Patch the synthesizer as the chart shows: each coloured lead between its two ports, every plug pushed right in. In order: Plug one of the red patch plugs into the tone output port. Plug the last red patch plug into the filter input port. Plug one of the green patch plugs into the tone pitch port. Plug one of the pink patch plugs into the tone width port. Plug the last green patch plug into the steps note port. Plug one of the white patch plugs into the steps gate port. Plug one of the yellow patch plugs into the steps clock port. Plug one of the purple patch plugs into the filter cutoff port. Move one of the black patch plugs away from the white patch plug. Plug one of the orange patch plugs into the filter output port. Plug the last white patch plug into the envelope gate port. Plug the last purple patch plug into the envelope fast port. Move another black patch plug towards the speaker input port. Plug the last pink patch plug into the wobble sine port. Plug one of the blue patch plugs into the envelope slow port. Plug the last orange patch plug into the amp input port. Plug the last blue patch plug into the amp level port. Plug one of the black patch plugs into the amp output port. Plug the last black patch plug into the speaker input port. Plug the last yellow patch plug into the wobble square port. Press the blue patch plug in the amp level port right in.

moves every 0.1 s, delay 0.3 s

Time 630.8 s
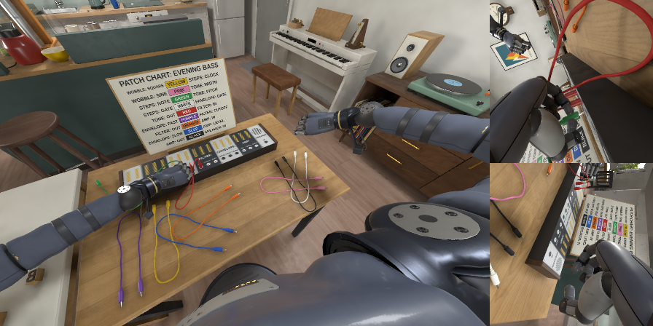C550 R554606380485570570402500479010t517529606i517565608m506544574r490540566l478540559e622546289 L434631352499537593400500499001t517465606i519445609m506454563r490457556l478458550e371583246

L500501500t502485492i503514491l500500501
L500503499t503483490i504516489
L500506498t503481489i504517488
L499509498i504518487
L498511498
L497510498
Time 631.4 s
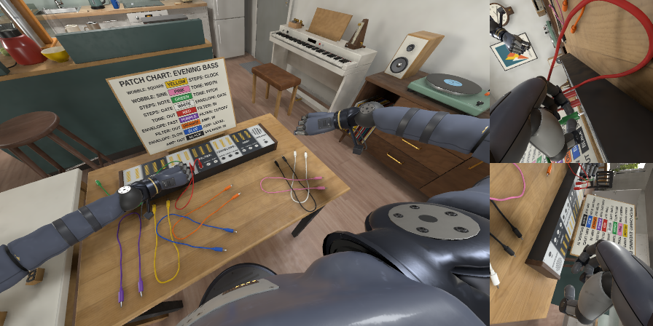C550 R554606380485570570402500479010t517529606i517565608m506544574r490541566l478540559e622546289 L434631352499537593400500499000t516465606i519445609m506454563r490457556l478458551e371584245

L496511498
L495511499
L494511500
L495508501
L496509501
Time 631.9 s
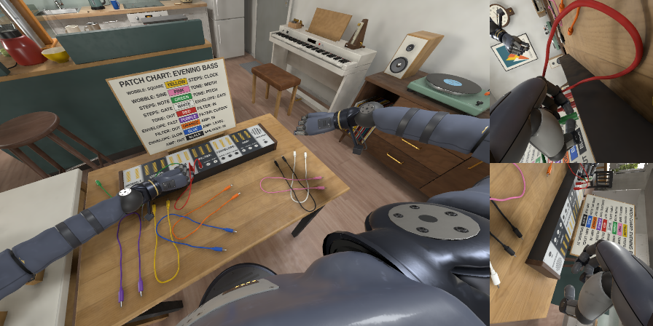C550 R554607380485570570402500479010t517529606i517565608m506544574r490541566l478540559e621546290 L433634352500537593400500499000t515464606i518444609m506454563r490456556l478458551e371587244

L497510500
L497510499
L497511499
hold
hold
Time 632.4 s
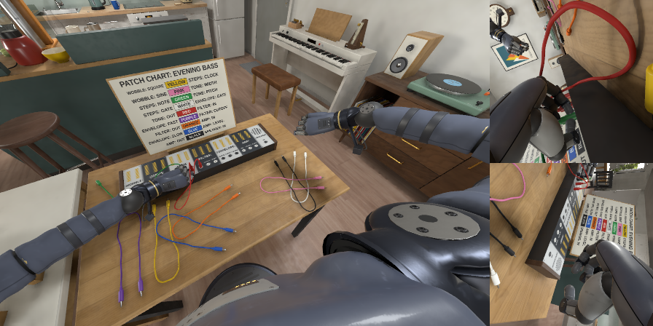C550 R554606380485570570402500479010t517529606i517565608m506544574r490541566l478540559e621547290 L434634352500537593400501499000t515464606i518444609m506454563r490456556l478458551e372587244

R500501500496496499500 L498505500t505484490i504517488m500501501r500501501
R501503499493491498500 L500500500t504492496i502507494m500501505r500502503l500500502
R503505498489485496500 L500500501t503503500i500495498m500501506r500501505l501502504
R505507495485481494500 L500500500t502507501i499491499m500501506r500502506l501502507
R507510492484478492500 L500500497t501508502i498490500m500500506r500501504
R508512490484477491500 L500498493t500506501m500500505l500501504
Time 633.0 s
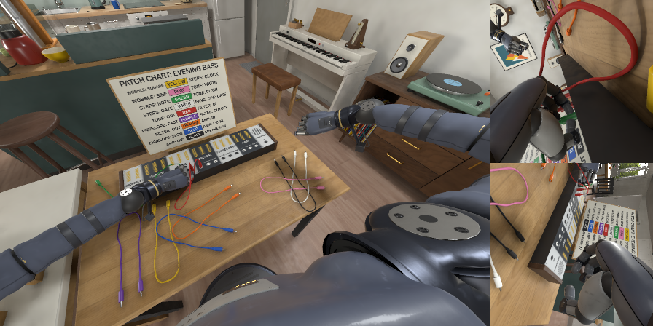C550 R554608379480575563405500470010t517529606i517565608m506544574r490541566l478540559e621549293 L434634352499538593400500499000t517465606i519444608m506456566r490458558l478459552e371586244

R509514488485477489500e481515530 L499495484t500501500i500498500m500500504r500500502l500500502
R510516487486477487500e480513527 L497492475500499500500i500501500r500500502
R510517485487477486500 L489488469499498500500r500500502
R511520484487477485500 L479485467497496500500r500500502
R511521484489477484500 L469482468495494500500
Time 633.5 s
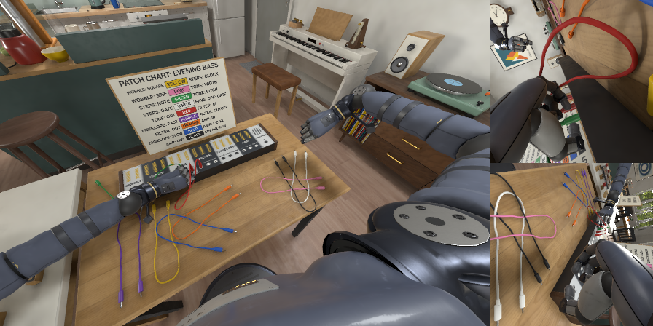C550 R558614372475593528426500433010t517529606i517565608m506544574r490541566l478540559e612559307 L434632346499538593400500499012t518472607i517434608m506456574r490459564l478461559e369584239

R511522484491477483500 L461482471494492499500
R511522484492477482500 L455483474494492499500
R510522484494477481500 L453485475494492499500
R509522485496476481500 L453485476495492499500
R508522487497477481500 L452486477495493499500
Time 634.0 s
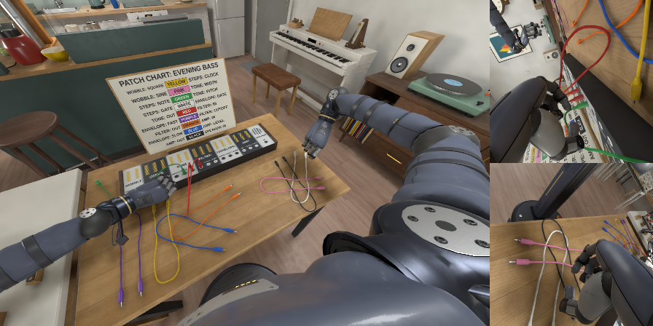C550 R565626362497600501461500408010t517529606i517565608m506544574r490540566l478540559e602565317 L418624329489545589401500488011t518471607i517435608m506456574r490459566l478461560e360567220

R507523489498478482500e487503510 L452486477495493499500
R505523490500480484500e488499510 L452486478495493499500
R504519493501485488500e490497509 L451487478494493498500
R503515495501491493500 L450487478494493498500
R501508497500496497500 L451488479494492498500
